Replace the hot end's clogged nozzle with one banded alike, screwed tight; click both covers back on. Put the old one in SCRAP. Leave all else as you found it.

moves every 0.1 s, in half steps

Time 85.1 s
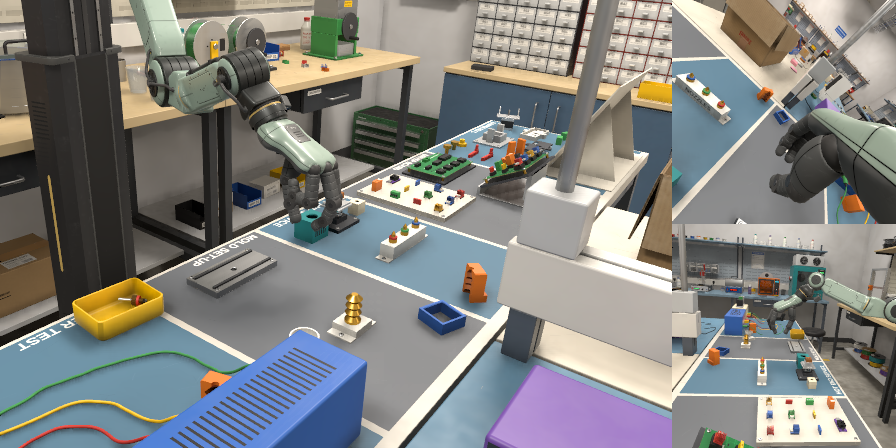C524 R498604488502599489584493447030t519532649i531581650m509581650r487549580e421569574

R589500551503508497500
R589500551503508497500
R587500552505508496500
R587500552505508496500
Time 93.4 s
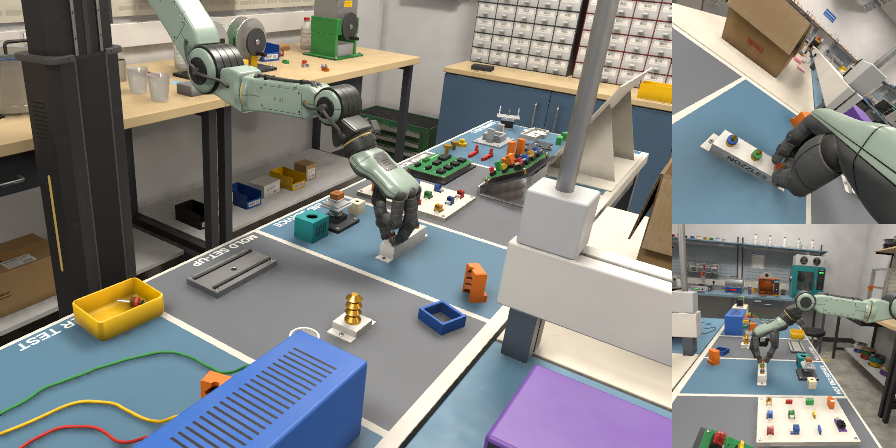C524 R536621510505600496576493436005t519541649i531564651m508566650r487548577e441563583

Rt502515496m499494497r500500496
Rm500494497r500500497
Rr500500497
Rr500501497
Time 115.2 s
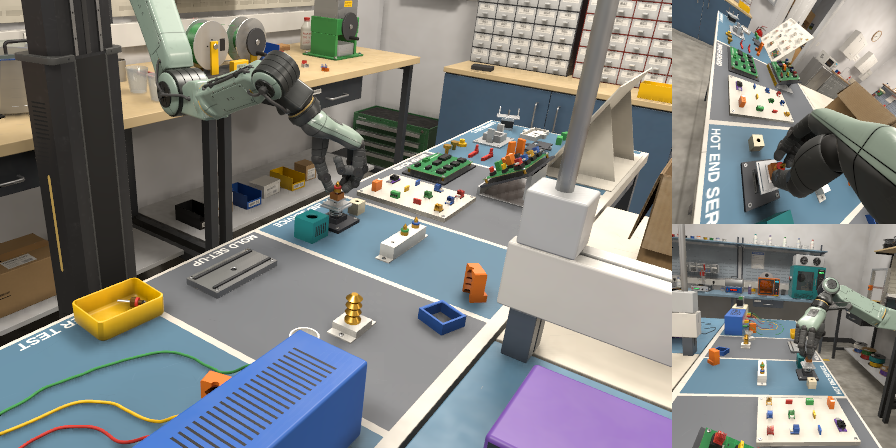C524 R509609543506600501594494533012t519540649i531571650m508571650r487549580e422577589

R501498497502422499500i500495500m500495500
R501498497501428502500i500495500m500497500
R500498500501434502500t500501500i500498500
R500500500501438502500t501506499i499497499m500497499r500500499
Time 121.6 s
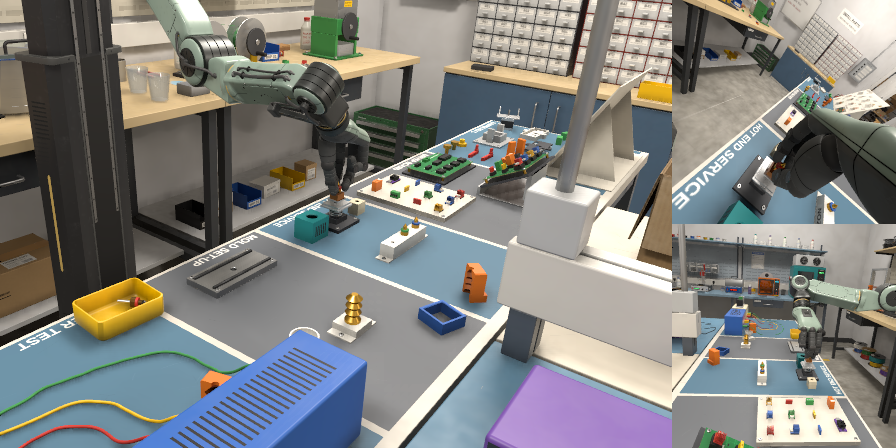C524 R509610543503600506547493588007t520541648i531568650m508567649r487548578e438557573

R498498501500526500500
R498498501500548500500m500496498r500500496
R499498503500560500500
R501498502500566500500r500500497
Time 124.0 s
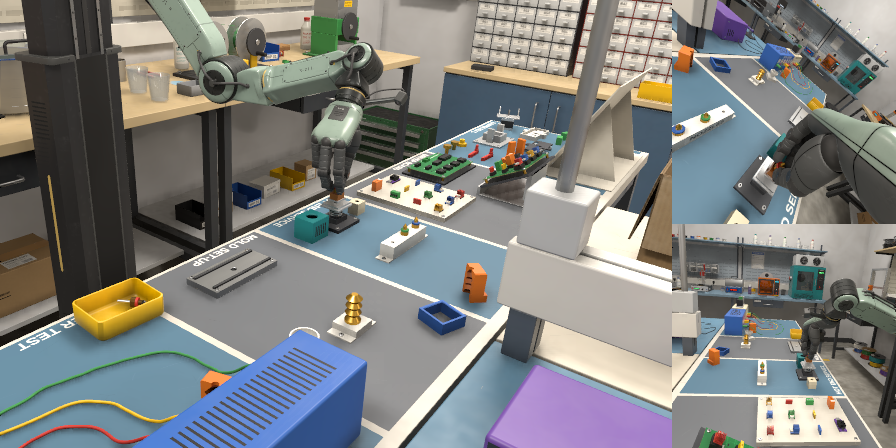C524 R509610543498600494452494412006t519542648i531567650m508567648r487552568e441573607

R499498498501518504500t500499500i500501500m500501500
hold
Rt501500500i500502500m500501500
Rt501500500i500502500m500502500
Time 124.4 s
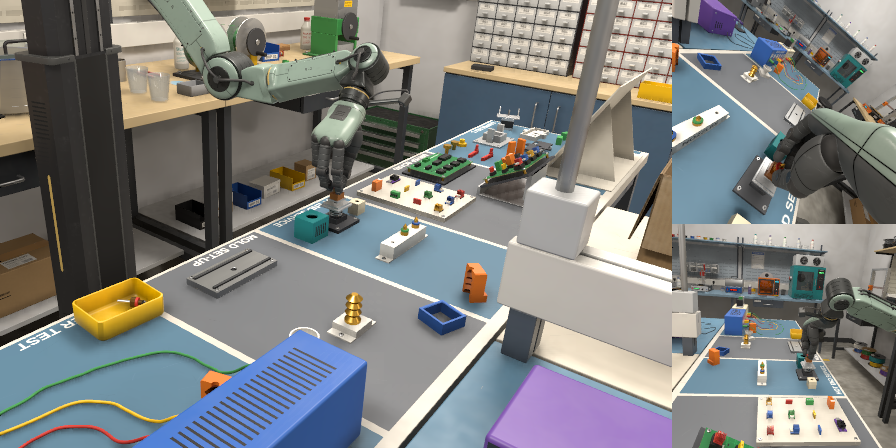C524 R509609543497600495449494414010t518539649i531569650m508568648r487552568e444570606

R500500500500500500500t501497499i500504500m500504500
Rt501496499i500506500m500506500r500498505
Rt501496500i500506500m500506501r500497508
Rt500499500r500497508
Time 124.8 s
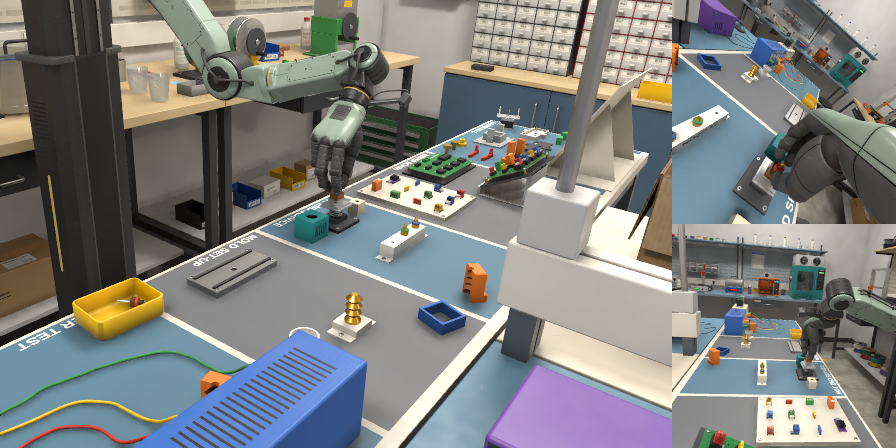C524 R509609543497600495449494414020t520535648i531575650m508574649r487549574e444571606

R501500502500484500500t500500501m500503501r500499506
R501500502500452500500r500500504
R498500501500428500500r500500503
R496500500500420500500
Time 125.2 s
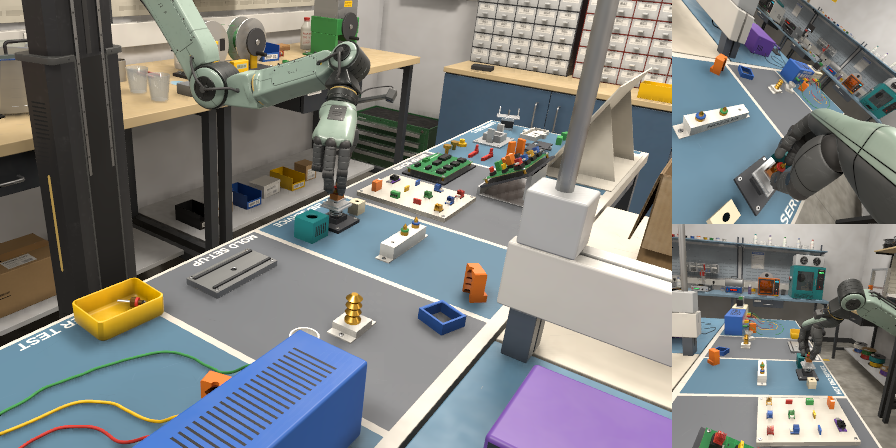C524 R509609543499600494486494401021t519536649i531576650m508576650r487549579e436577609

R496500501500420500500
R497500499499420498500
R499500498499424498500
R500500500499428498500
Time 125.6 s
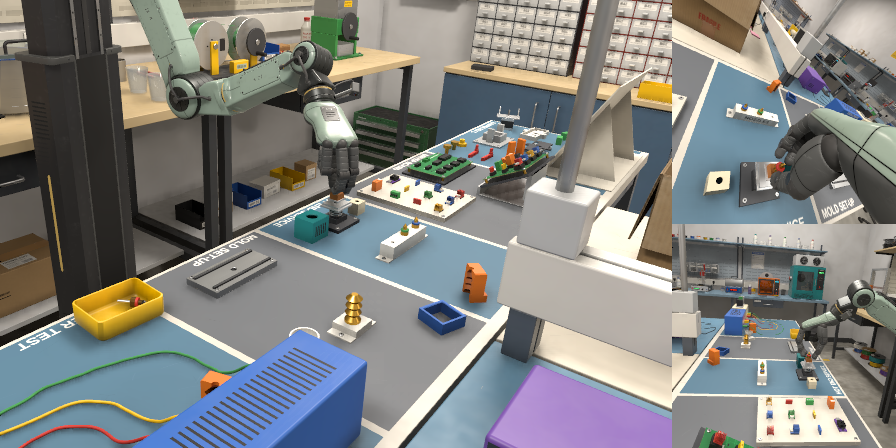C524 R509609543502600494543494410021t519536649i531576650m508576650r487549579e421584610

R500500500501430497500
R497500499502432499500
R499500498500432500500
R499502498501432497500
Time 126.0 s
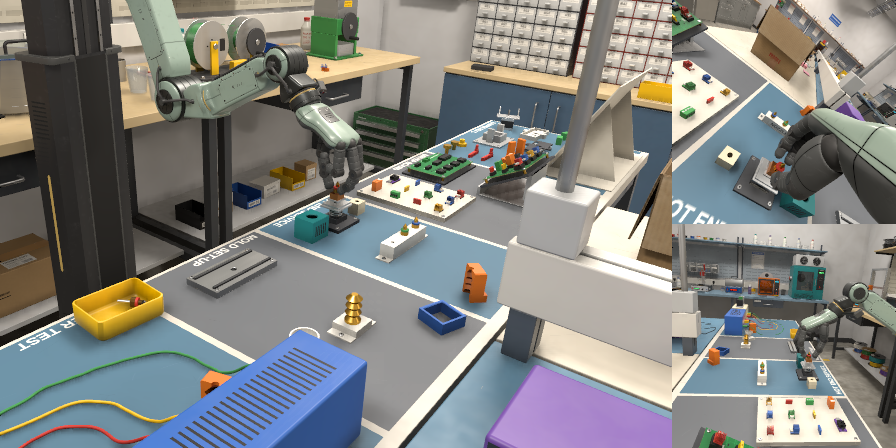C524 R509609543504600496582494444021t519536649i531576650m508576650r487549579e415586607

R499500498501432497500
R499500498502432499500
R499500498502432499500t500503500i500499500m501499500
R499500498502428499500t500506500i500496500m501496500
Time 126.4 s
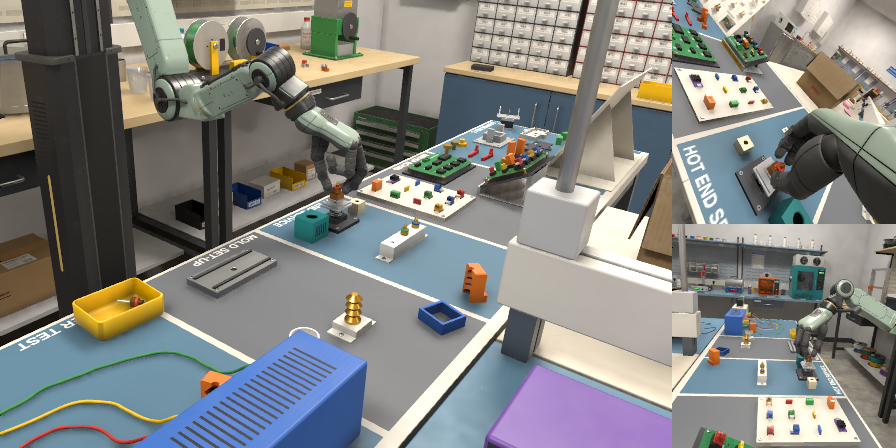C524 R509610543506600499600494492019t519537649i531576650m508576650r487549579e416583599

R499500498502424499500
R501500497503422501500t500506500i500496500m500495500
R501500497503422501500t500500499i500496500m500495500
R501498497502424499500t500500499i500496500m500495500
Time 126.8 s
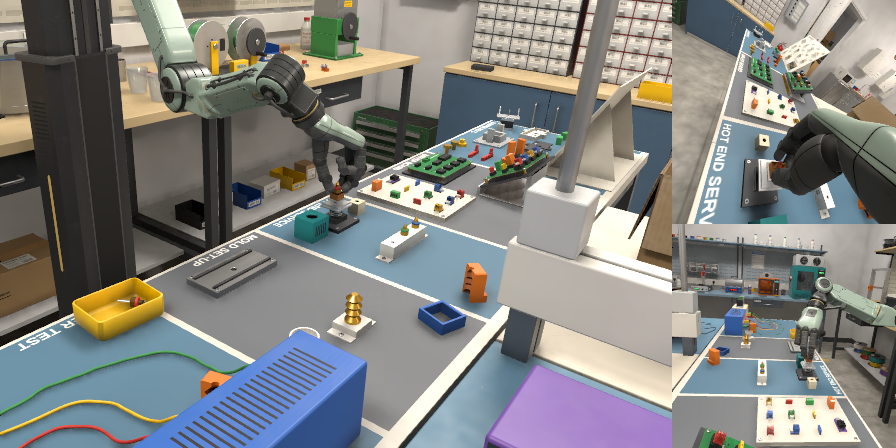C524 R509610543505600503587494549010t520540649i531570650m509570650r487549579e424574586

R502498499502428499500i500496500m500495500
R502498499501432502500i500496500m499500500
R500498500501436502500t500502500i500499500m499499500
R498498501501448502500t500508498i499498499m500498499r500500498
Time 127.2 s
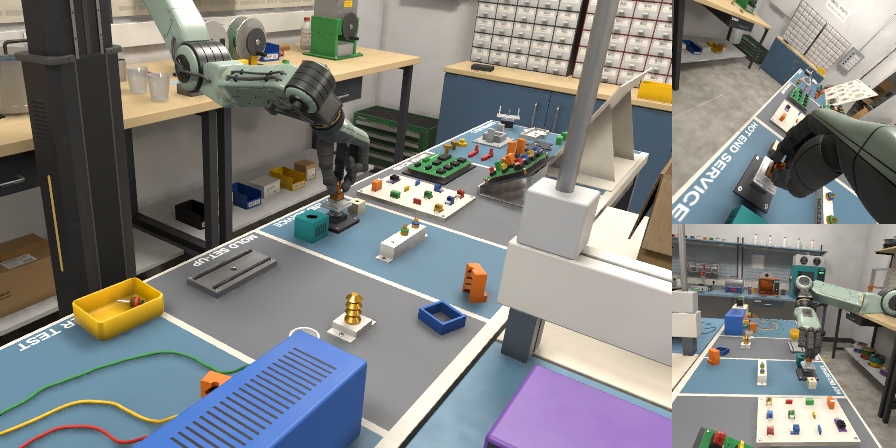C524 R509610543503600505552494585008t520540649i531568650m508568650r487549579e435560575

Rt501513496i499495497m500494497r500500496
R500498500500506500500t501513496m500494497
R498498501500536500500t500510498i499495499r500500496
R499498503500554500500t500508498i499496499m500496498r500500497
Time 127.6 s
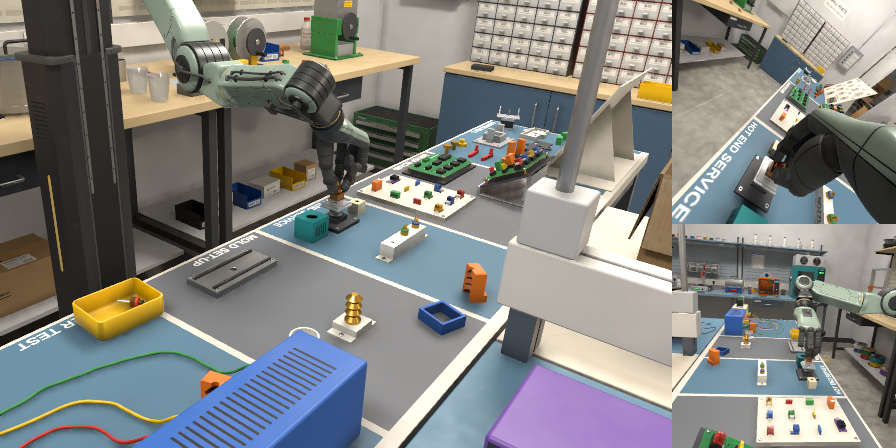C524 R509610543503600505562494578006t520542648i531568650m508567649r487549575e435560575

R499498503500562500500t500508498m500495498r500500497
R499500503500570500500t501511497r500501497
R499500503499576498500t501512496i499495498m499493497r500501497
R499500503499578498500t501513496r500501497
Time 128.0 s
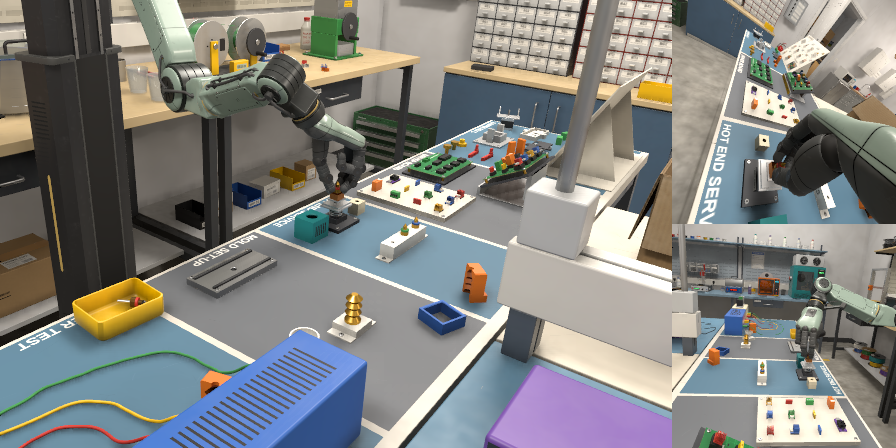C524 R509610543505600502593494536005t520542648i531567649m508567650r487550571e424574586

R501500502500578500500r500501497
R501500502500578500500
R501500502497574499500
R501498502497570499500r500501499
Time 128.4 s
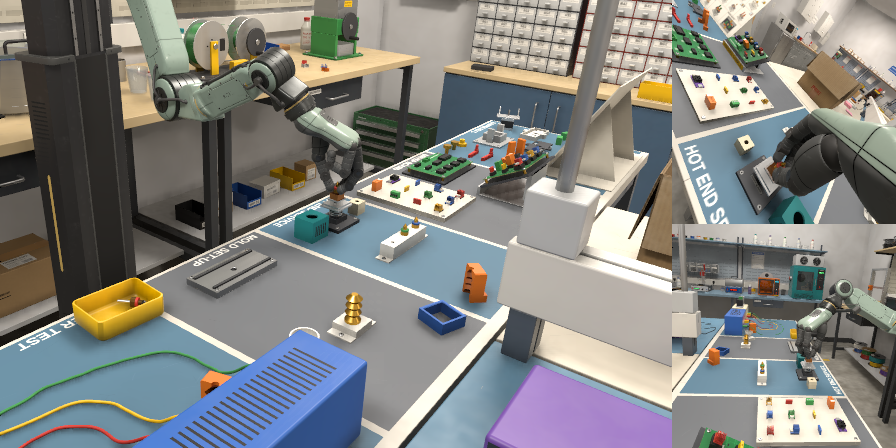C524 R508610543506600499598494480005t519543648i531567649m508567650r487550568e416583599

R503498501500570500500
R503500501500570500500
R503500501497570499500
R503498501498568501500
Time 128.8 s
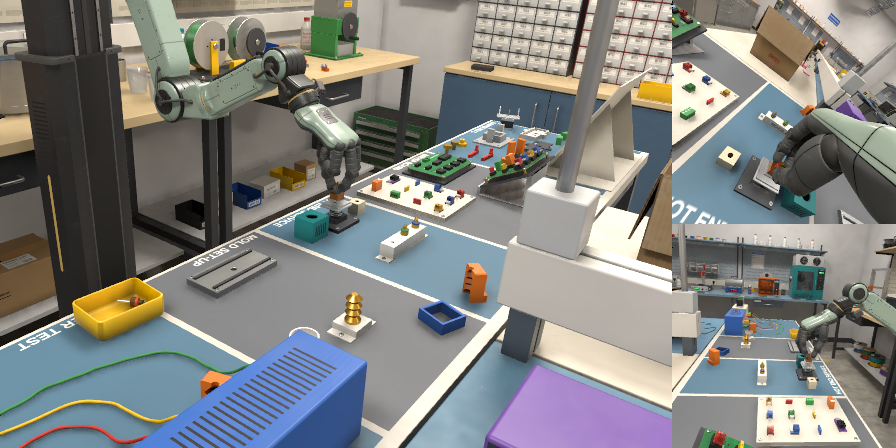C524 R509610544504600497570495429005t519543648i531567649m508567650r487551568e416586609

R502500499498570501500
R502500499498570501500
R502498499498570501500
R502500499499574503500
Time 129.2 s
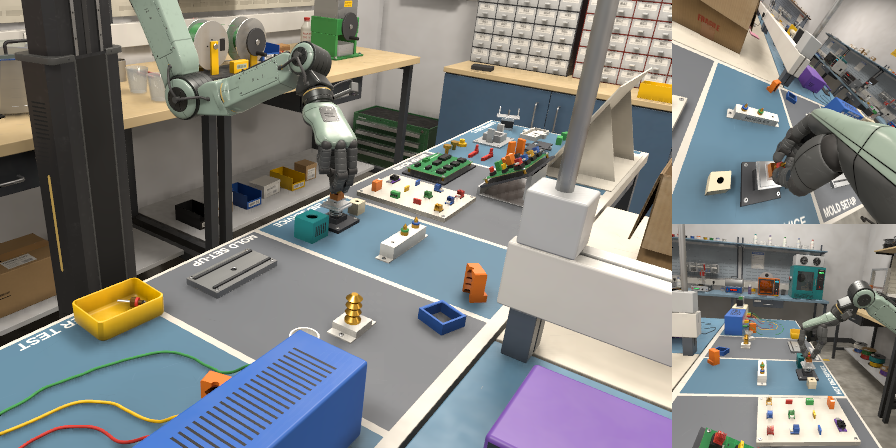C524 R509610544502600495530494405005t519543648i531567649m508566649r487551568e421585611

R502500499499578503500
R502498499499580503500
R502500499501582502500
R501500497501584502500t501511497m500495498
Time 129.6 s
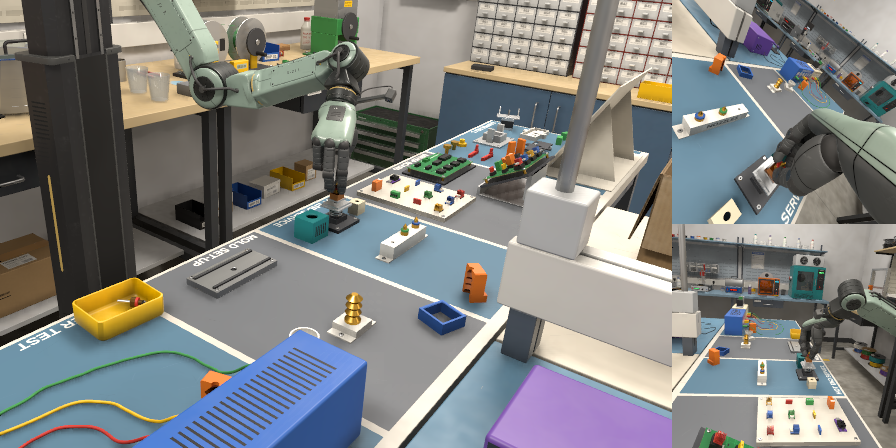C524 R509610544498600495462495408005t519542648i531567649m508566649r487551568e440574608

R501498497499562503500t501505498i499498499m500498499
R501498497499532503500t500500499i500501500m500501500
R499498498t500499500
Ri500501500m500501500
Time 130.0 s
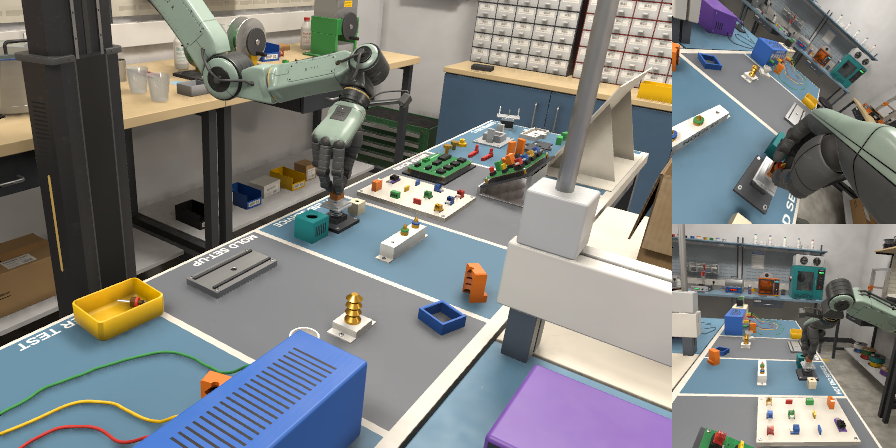C524 R509610543497600495449494414009t519540649i531568649m508568650r487551568e444571606

R500500500500500500500t501500500i500501500
R500500500t501499500i500502500m500502500
Rt501496500i500506500m500507500r500499502
Rt500495500i500506501m500508500r500498506
Ri500505501r500499506
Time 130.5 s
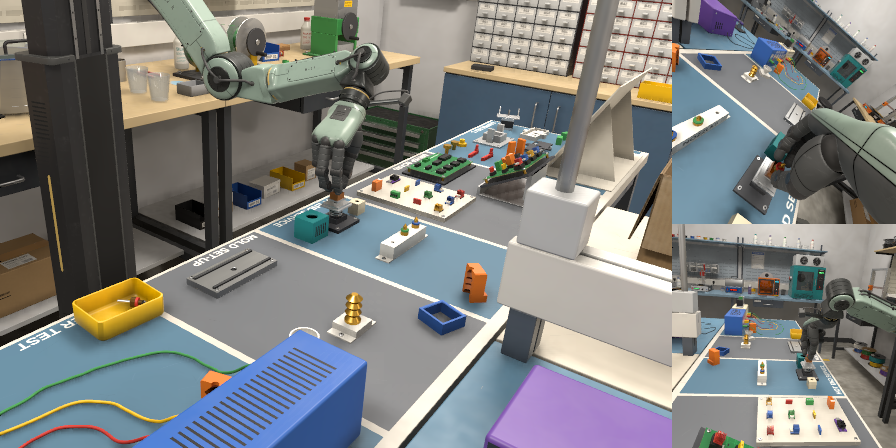C524 R509610543497600495449494414018t520536649i531573649m508574650r487550570e444571606

R500500500500498500500t500499500r500499507
R500500500500472500500t500501500r500499506
R500500500500440500500i500501500r500499505
R496500501500424500500
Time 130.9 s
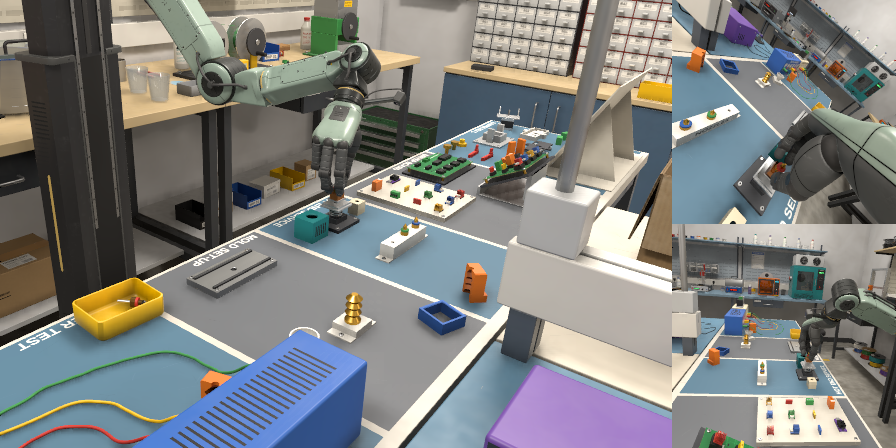C524 R509610543498600494469494405021t519536649i531575650m508576650r487549578e438575608

R496500501500420500500
R498500501499420498500r500500501
R499500498499422498500
R497500499499426498500
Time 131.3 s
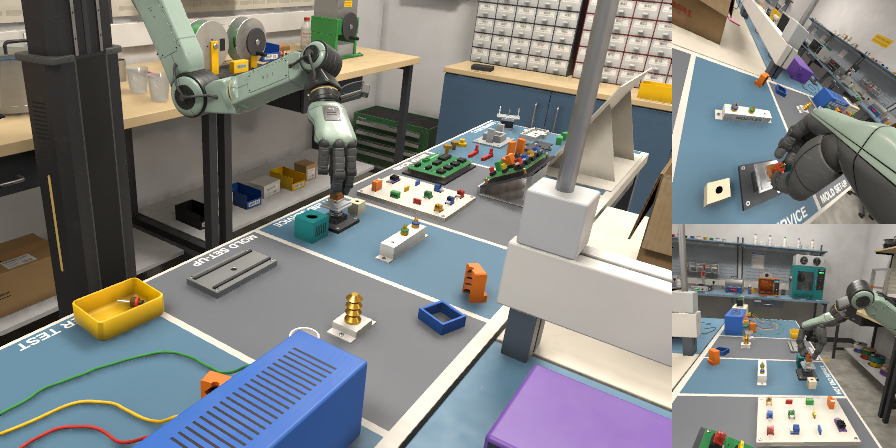C524 R509610543501600494529494404021t519536649i531576650m508576650r487549580e423584611

R498500501501428497500
R500500500502430499500
R499500498500432500500
R499500498501432497500
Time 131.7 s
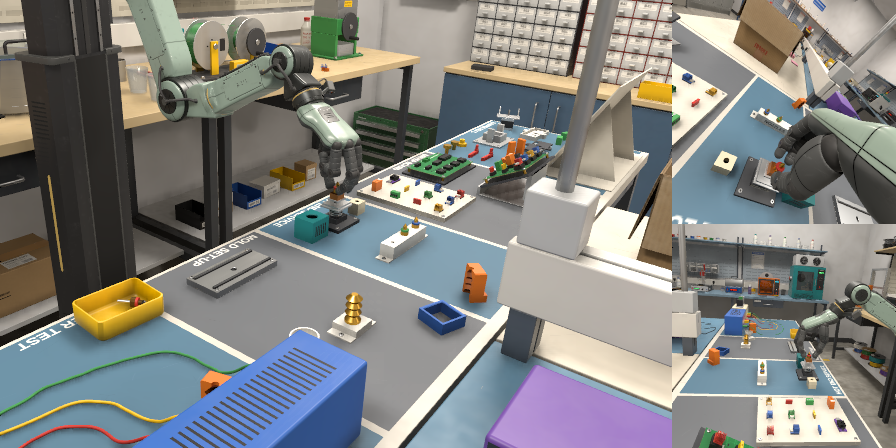C524 R509609543503600495574494433021t519536649i531576650m508576650r487549580e416586608

R499502498501432497500
R499500498502434499500
R499500498502432499500
R499500498502430499500t500503500i500496500m500497500
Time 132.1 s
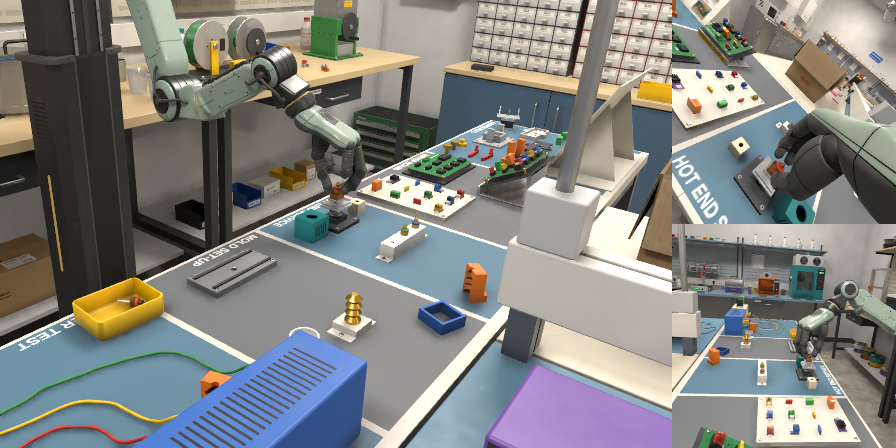C524 R509610543506600498597494478021t519536649i531576650m508576650r487549580e416584601

R500500500502426499500t500505500i500494500m500495500
R502500499502424499500i500494500
R501500497503422501500t500504500i500494500m500495500
R501498497503422501500t500499500i500494500m500495500
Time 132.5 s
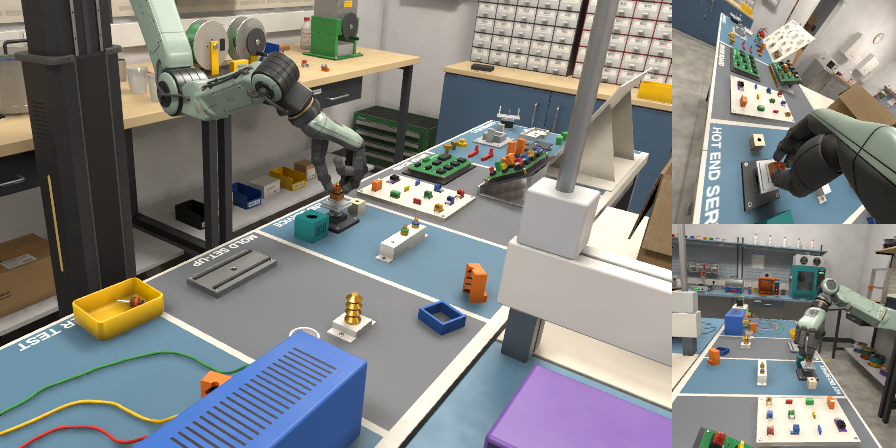C524 R509610543506600501594494534011t520540649i531570650m508571650r487549580e423576588

R502498499503424501500i500494500m500495500
R500498500500430500500i500499499m500495500
R500498500500434500500m500495500
R499498498501438502500t500506499i499495498m500499499r500500499
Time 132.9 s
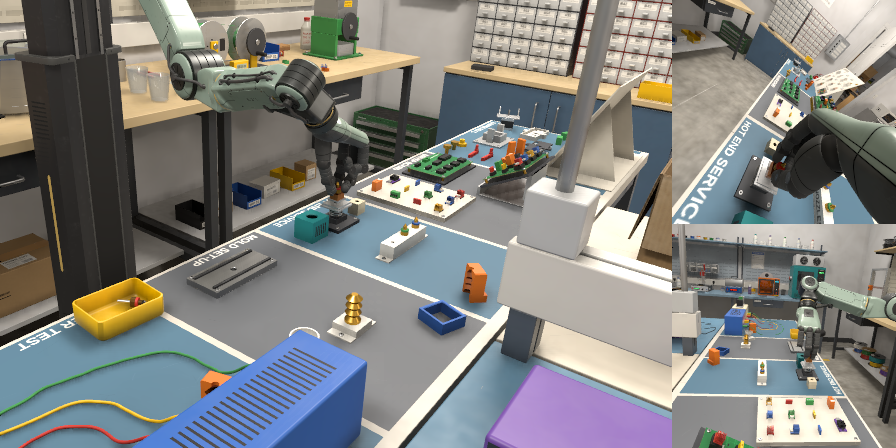C524 R509610543505600504562494578009t520538649i531567650m508566650r487549580e433563577

R499498498501458502500t501511497i498492498m500498497r500500497
R498498501501486502500t501515496i498490498m500496497r500500496
R498498501501518502500t501511497m500496498
R498498501500546500500t501508498i498492498m500497499r500500497
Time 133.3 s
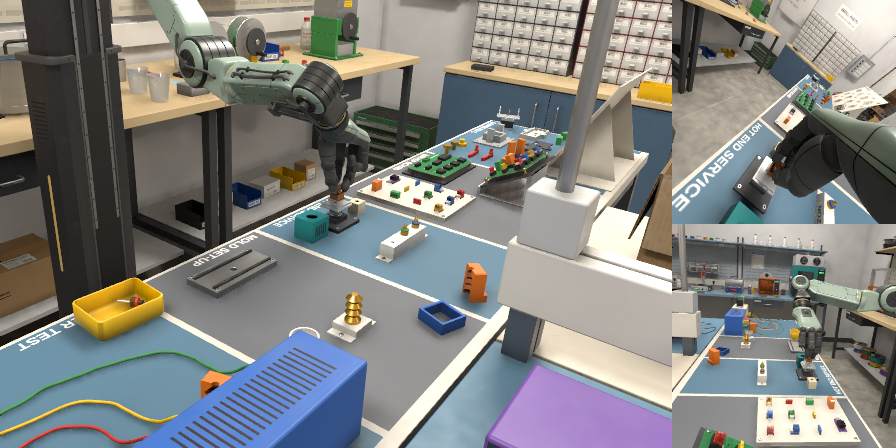C524 R509610543503600505552494585005t519542648i532566651m508565649r487549576e437558574

R498498501500560500500r500500497
R498500501500564500500t502510497i498492497m500496498r500500497
R498500501499572498500t503512496i498491496m500495497r500501497
R498500501499578498500r500501497
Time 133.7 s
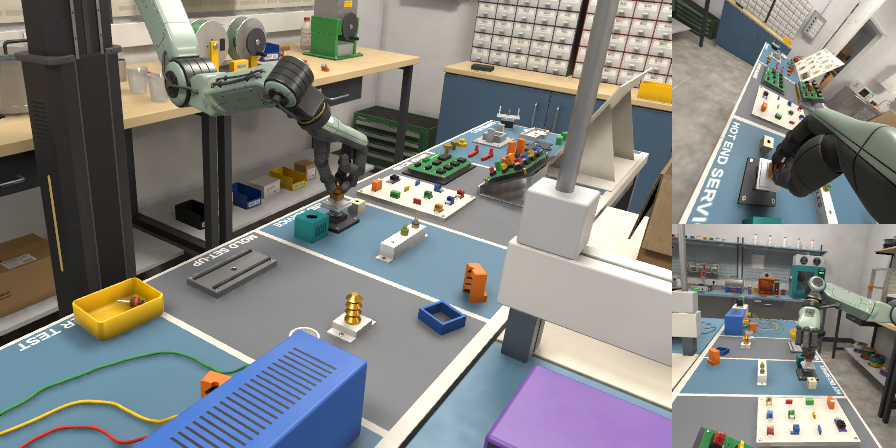C524 R509610543505600503590494543004t518542648i532565650m508566649r487549572e423576587

R499500503500578500500r500501497
R499500503500576500500r500501497
R501500502499574498500
R501498502497572499500
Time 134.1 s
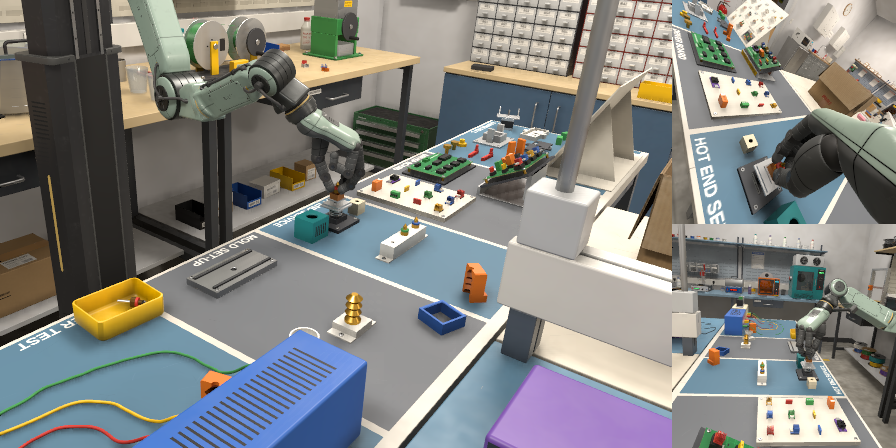C524 R509610543506600501600494494004t518542648i532565650m508566649r487550569e417582597

R501498502498570501500t504512497m499495498r500501498
R501500502500568500500
R501500502498566501500
R501500502498566501500
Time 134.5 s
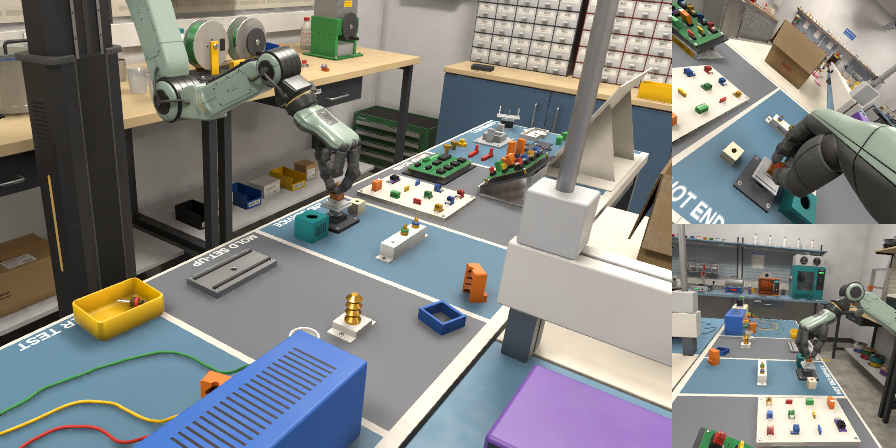C524 R509610543505600497583494445004t519542648i532565650m507565649r487551567e415586606

R501500502498566501500
R503500501498568501500
R503500501501570502500
R503500501501570502500
